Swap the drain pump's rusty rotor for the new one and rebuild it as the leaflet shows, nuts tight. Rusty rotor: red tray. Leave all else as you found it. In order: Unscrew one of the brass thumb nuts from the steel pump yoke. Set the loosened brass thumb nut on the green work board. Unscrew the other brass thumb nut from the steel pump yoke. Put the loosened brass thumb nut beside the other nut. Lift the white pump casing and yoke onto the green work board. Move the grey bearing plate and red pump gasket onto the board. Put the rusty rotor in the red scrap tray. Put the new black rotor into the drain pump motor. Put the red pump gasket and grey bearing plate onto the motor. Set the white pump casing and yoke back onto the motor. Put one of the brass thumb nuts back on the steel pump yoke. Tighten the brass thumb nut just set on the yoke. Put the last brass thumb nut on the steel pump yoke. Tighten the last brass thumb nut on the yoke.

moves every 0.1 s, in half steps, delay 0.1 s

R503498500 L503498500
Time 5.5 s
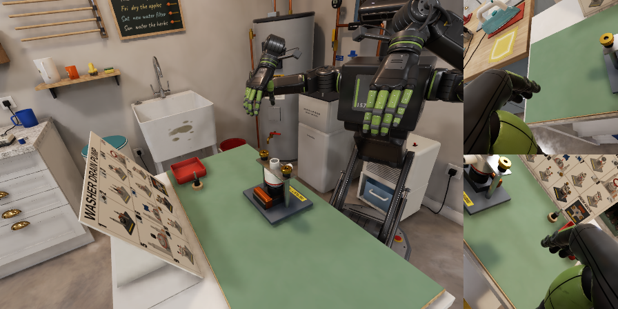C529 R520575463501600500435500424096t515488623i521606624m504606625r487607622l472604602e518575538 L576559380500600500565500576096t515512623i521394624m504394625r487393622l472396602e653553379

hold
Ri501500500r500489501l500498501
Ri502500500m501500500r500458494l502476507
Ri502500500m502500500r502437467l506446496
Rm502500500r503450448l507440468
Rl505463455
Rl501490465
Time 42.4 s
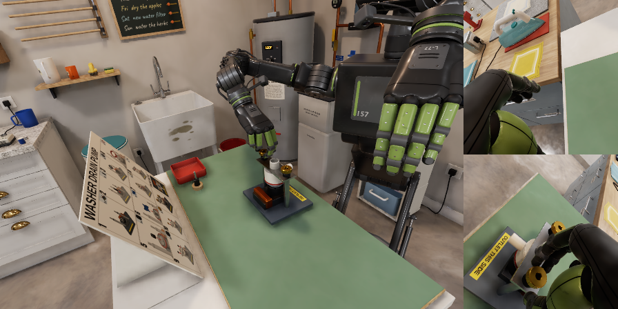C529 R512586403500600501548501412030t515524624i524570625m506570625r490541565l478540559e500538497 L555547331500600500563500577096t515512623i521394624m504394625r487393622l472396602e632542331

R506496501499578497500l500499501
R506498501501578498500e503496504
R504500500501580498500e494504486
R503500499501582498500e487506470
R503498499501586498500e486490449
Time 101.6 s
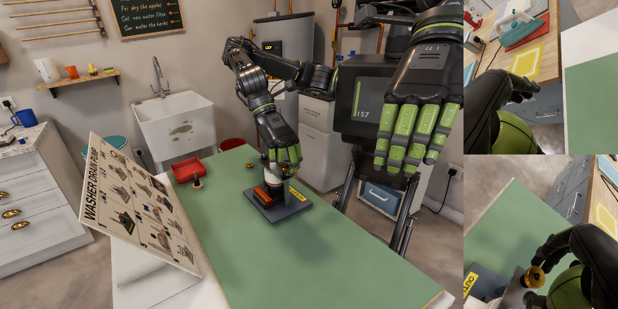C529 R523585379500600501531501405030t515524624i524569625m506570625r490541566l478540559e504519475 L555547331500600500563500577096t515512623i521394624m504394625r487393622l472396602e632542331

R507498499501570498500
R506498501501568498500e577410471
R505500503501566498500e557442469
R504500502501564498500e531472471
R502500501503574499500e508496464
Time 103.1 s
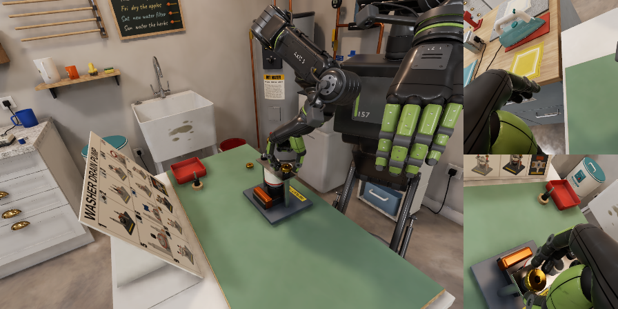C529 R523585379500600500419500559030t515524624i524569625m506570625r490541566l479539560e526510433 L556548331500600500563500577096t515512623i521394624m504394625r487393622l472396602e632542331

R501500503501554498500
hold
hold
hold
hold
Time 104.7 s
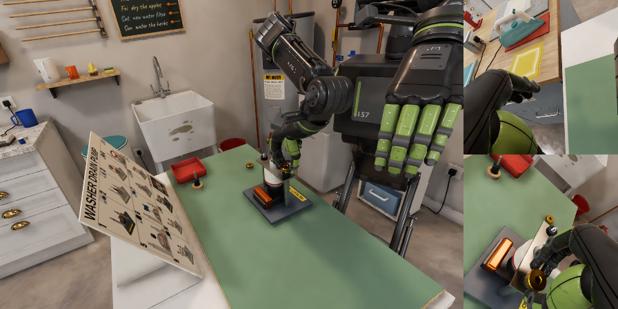C529 R524585379500600500450500587022t515527624i524564625m506564625r490541566l479539560e527514428 L556548331500600500563500577096t515512623i521394624m504394625r487393622l472396602e632542331

R502498501500472500500t500507499i499499499m500497499r500500499l500500499
R502498501499450502500t500509498i499498499m500496499r500500497l500500497e498484517
R501498503497420501500i500496499l501500497
R501498503498396499500t500508498i500495499m500496499r500500497e478476554
R501498503499386502500t500509498m500495498r500500497l501501497
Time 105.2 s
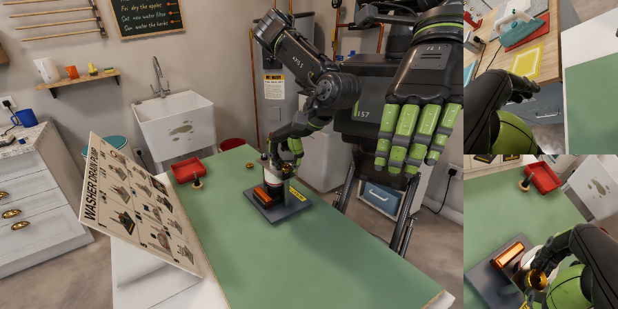C529 R523585379500600500415500553020t516529624i524564625m506563625r490540563l479539557e524509436 L556548331500600500563500577096t515512623i521394624m504394625r487393622l472396602e632542331

R503496504499384502500t500510498i499494499
R503496504499384502500t500511497i499494498m500494498r500500497l500500498e448506588
R503496504499384502500t499511497i499493498r500500497l500500498
R503494504497384501500l500500498e440534599
R503494504497386501500m500493497r500501498l500501498
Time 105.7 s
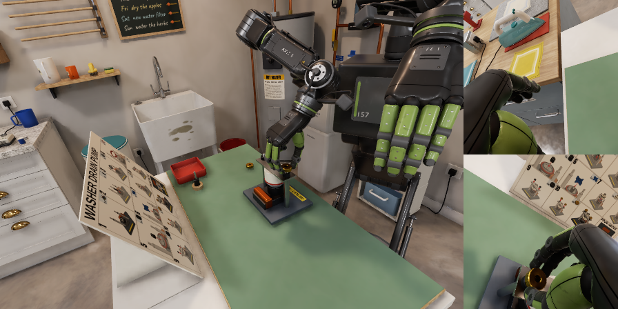C529 R523585379500600501409500459018t516530624i524564625m506563625r490540559l479539554e514510454 L555548331500600500563500577096t515512623i521394624m504394625r487393622l472396602e632542331

R503494504497396501500
R503494504497408501500e463554564
R502494501497414501500r499501499l500501499
R502492501497418501500
R502492501498420499500e470572513
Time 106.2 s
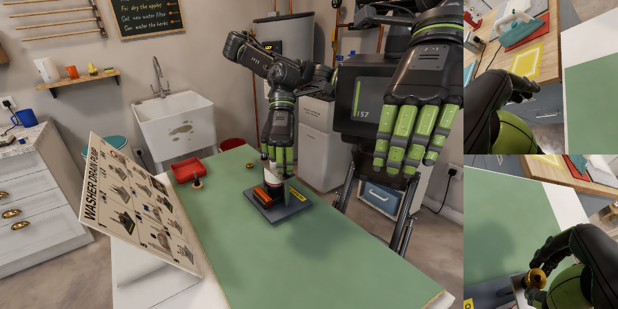C529 R523585379499600501479500402018t516530624i524564625m506563625r490541557l479541552e502523474 L555548331500600500563500577096t515512623i521394624m504394625r487393622l472396602e632542331

R499492502500420500500r500501499e468586496
R499492502500418500500e475576480
R499494502500416500500e487548466
R499494502500406500500
R499494502499396502500
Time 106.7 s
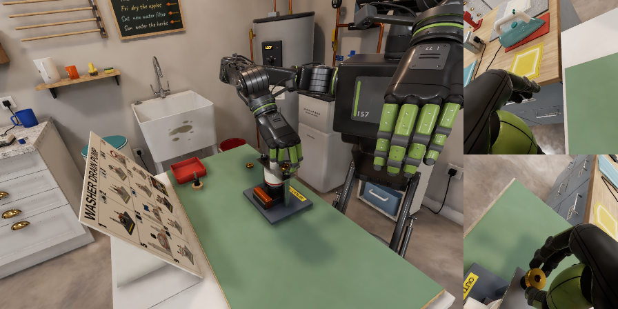C529 R524585379499600501552501415018t516531624i524565625m506563625r490542556l478541551e495540472 L555547331500600500563500577096t515512623i521394624m504394625r487393622l472396602e632542331

R501496503500390500500
R501496503502384501500e520510391
R501498503502382501500
R502500501501382503500
R502502501501394503500e542498405
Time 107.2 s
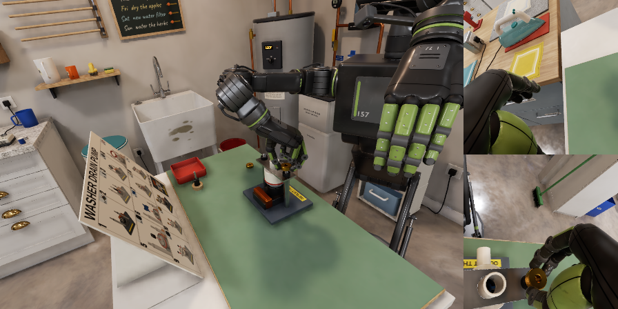C529 R523585379500600500600500501018t515530624i524564625m506563625r490542556l478541551e498546449 L555548331500600500563500577096t515512623i521394624m504394625r487393622l472396602e632542331

R504502502503408504500e542480425
R503500504503418504500e546444443
R503500504501416503500e558412452
R501498503499412502500e568406457
R501496503499418502500e562430465
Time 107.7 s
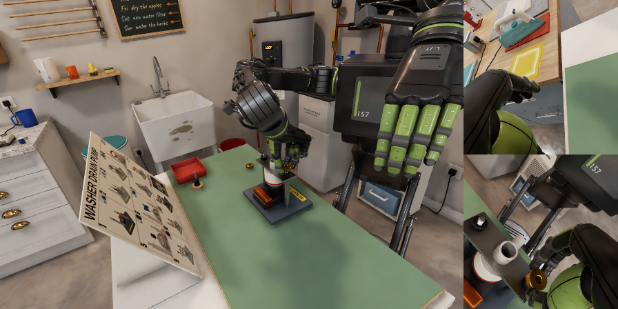C529 R524585379500600500564500577018t514530624i524563625m506563625r490542556l478541551e510535431 L555548331500600500563500577096t515512623i521394624m504394625r487393622l472396602e632542331

R501494503500448500500t502509498i499495499l500501500
R501492503t502507498i499496499m500495498e516486491
R498496504500498500500
Rr500501500
hold
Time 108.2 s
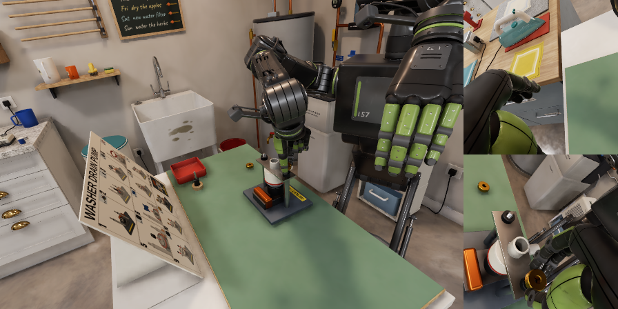C529 R523584379500600500530500596019t515529624i524563625m506562625r490543556l478542551e519525427 L556547331500600500563500577096t515512623i521394624m504394625r487393622l472396602e632542331

hold
hold
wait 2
R504496502
hold
hold
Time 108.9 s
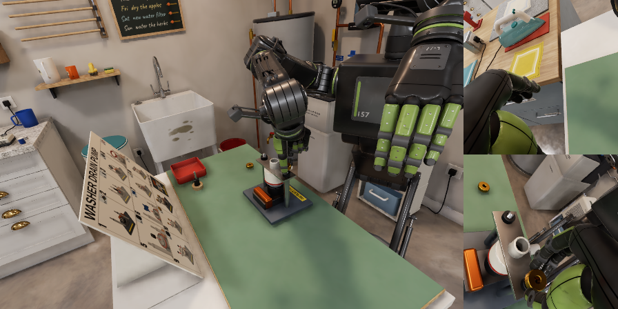C529 R524584379500600500530500595019t515529624i524563625m506562625r490543556l478542551e519525427 L556548331500600500563500577096t515512623i521394624m504394625r487393622l472396602e632542331

R500496504
R498488512500502500500
R494478524500506500500
R487476545500514500500e482478542
R481480565500526500500e470476564
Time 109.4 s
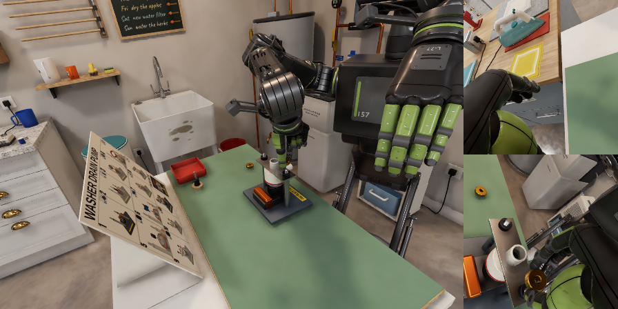C529 R523581382500600500533500595019t515529624i524563625m506562625r490543556l478542551e518524429 L556548331500600500563500577096t515512623i521394624m504394625r487393622l472396602e632542331

R478486570500552500500e451498578
R479492568501578498500t500510498m500495498
R480496562499594497500t501511497i498494498m500494497e442524603
R480496558499602497500t501512497e445536620
R482496559501606498500e451548633
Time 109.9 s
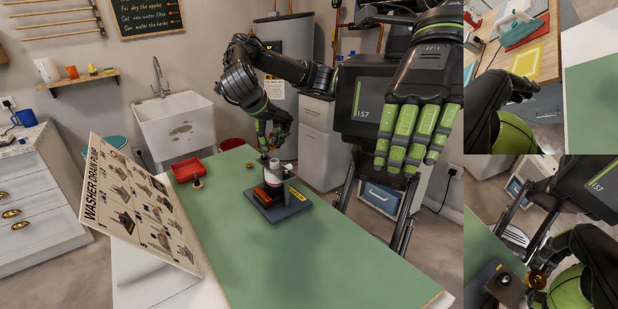C529 R517579399499600500582501557018t515529624i524563625m506562624r490543556l478542551e505523452 L555548331500600500563500577096t515512623i521394624m504394625r487393622l472396602e632542331

R484496559501608498500e465552640
R484496559501608498500e483550645
R483496557499606497500e502546644
R485508553499602497500e516548636
R488524548499594497500e523554617
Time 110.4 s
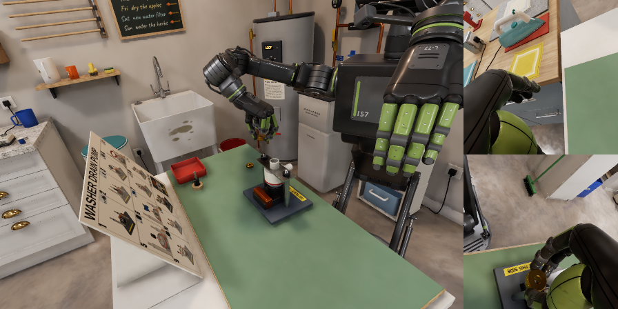C529 R512579415499600500593501462018t516529624i523563625m506562624r490543556l478542551e498535490 L555548331500600500563500577096t515512623i521394624m504394625r487393622l472396602e632542331

R492550536501576498500
R494576524501560498500
R496594516501546498500
R497598514500538500500
R498594512500532500500
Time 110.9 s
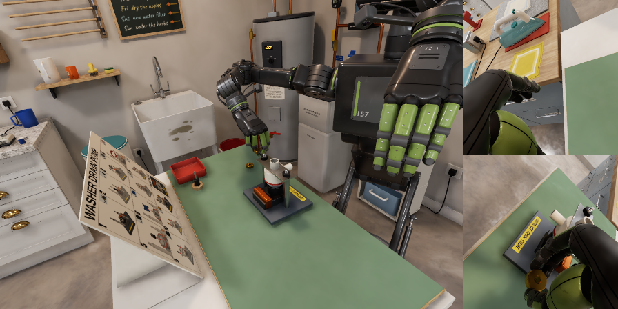C529 R509598422500600501554500416018t516529624i523563625m506562624r490543556l478542551e504551514 L555548331500600500563500577096t515512623i521394624m504394625r487393622l472396602e632542331

R500584513499528502500
R502564510499522502500
R502542505500516500500t500512497m500495498
R501520503500508500500
Rt499508498i500496499m500497499
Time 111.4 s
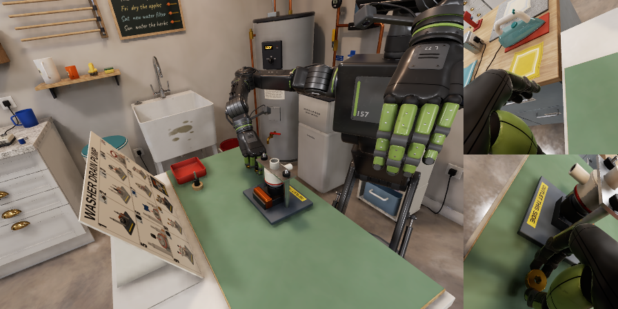C529 R509617425500600501536501407018t515529624i523563625m506562624r490543556l478542551e508559520 L555547331500600500563500577096t515512623i521394624m504394625r487393622l472396602e632542331

hold
hold
hold
hold
R504496497
hold
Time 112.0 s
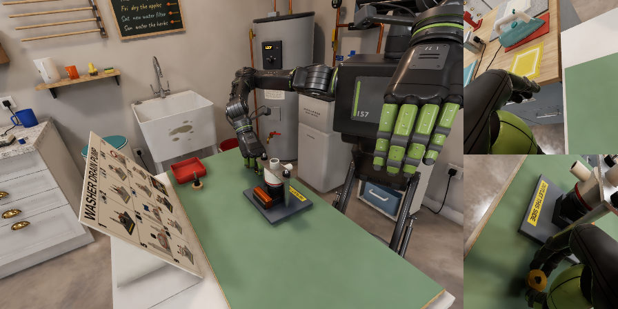C529 R508617425500600500535500406019t514529624i524563625m506562625r490543556l478542551e508559520 L555548331500600500563500577096t515512623i521394624m504394625r487393622l472396602e632542331

hold
hold
R504500502
R502502501
R502504501
R503504499t501508499
